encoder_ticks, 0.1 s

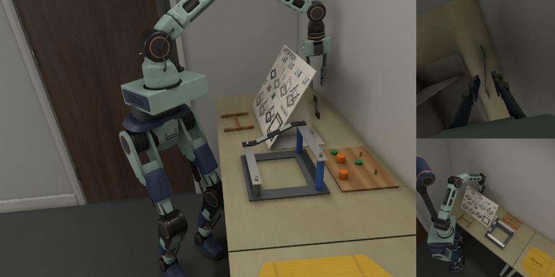R joints -73 52 -28 75 -148 -55 -97, 360 534 122, -1 11 -99, 71 70 7, 34. Torso joints 383. Base. Camera 1054 -613 566, -70 55 -46, 66 75 -11
1218,2639,1732,2906,359,1424,947,34,383,0,0,2048

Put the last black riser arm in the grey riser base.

1213,2656,1721,2908,380,1433,933,34,383,0,0,2048
